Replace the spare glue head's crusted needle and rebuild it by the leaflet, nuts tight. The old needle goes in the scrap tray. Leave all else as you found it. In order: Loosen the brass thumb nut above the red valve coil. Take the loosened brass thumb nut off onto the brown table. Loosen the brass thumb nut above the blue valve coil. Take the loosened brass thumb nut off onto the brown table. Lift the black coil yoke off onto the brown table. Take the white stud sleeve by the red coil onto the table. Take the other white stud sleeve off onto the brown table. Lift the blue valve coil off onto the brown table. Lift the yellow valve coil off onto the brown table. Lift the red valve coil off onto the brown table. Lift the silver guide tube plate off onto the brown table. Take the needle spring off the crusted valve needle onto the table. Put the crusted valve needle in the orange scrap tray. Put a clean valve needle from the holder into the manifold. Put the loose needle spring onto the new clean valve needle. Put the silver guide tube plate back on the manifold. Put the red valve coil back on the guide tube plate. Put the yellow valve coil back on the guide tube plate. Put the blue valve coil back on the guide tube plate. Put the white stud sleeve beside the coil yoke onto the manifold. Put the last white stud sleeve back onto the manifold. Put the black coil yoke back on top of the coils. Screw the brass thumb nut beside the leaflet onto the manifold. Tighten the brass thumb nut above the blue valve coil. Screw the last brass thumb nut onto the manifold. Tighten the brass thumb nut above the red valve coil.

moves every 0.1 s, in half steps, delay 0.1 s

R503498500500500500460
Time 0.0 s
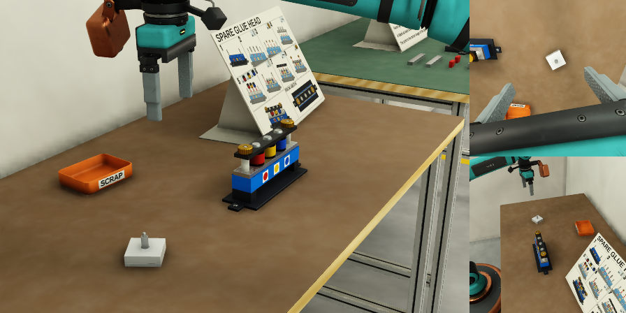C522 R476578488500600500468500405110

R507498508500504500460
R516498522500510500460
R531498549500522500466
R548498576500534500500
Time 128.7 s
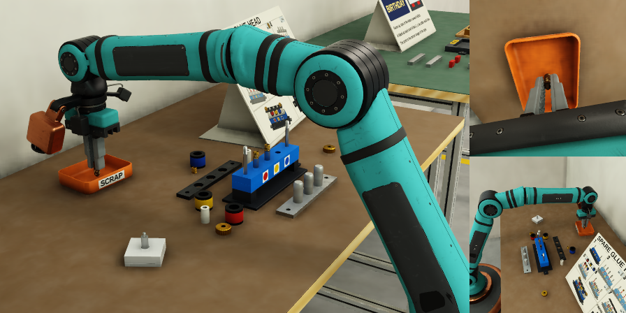C522 R427637565500600500585500447010

hold
hold
R500496497500500500515
hold
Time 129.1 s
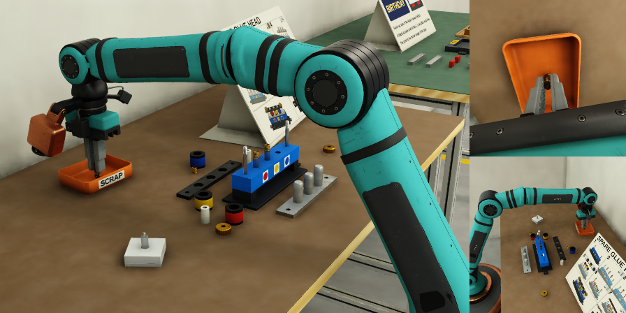C522 R427637565500600500585500447011

hold
hold
R501494498
R501480498
R502462497
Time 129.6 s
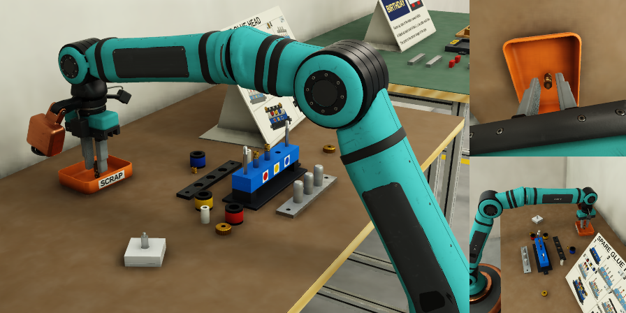C522 R427637565500600500585500447025

R504452491
R510454480
R523466450
R538478421
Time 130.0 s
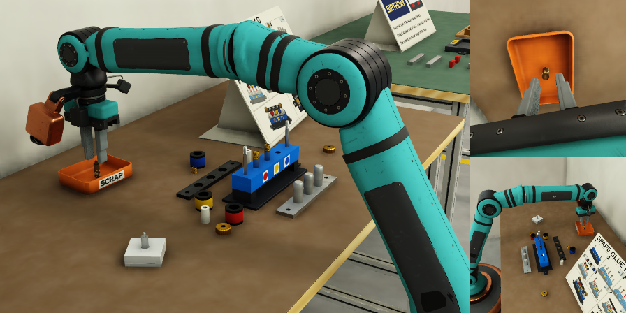C522 R427631564500600500585500447025

R551484390
R558488378
R560492372
R560494372
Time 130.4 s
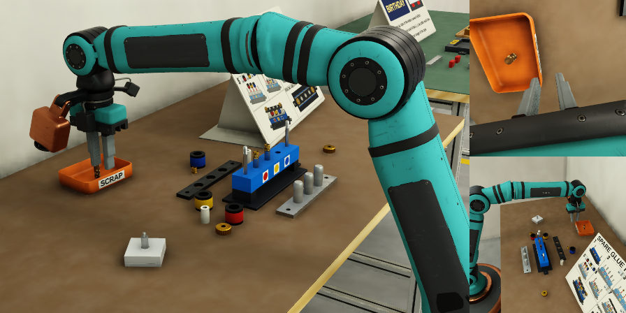C522 R436628544500600500585500447025

R561496370
R561496370
R561498370
R560498372
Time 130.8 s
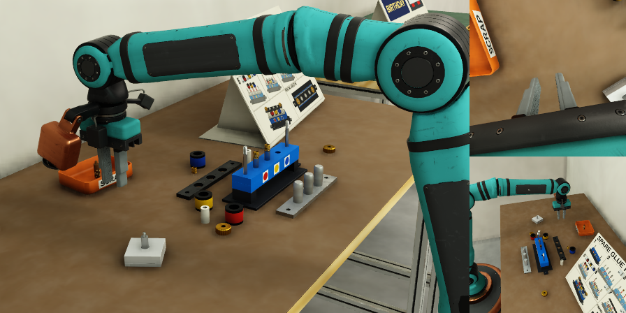C522 R445628526500600500585500447025

R561498373
R561496373
R561496373
R559496376
